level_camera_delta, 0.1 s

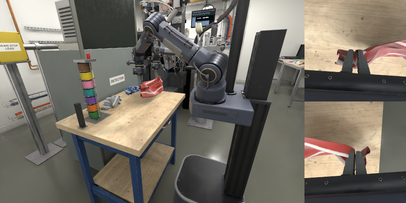R 30 258 1257, -1 100 0, 44 0 90, 2. L -97 258 1024, -1 100 1, 44 0 90, 9. Base. Camera 1247, -1 37 93, 100 3 0

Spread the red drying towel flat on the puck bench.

R523464489500500500499 L525464488500500499496
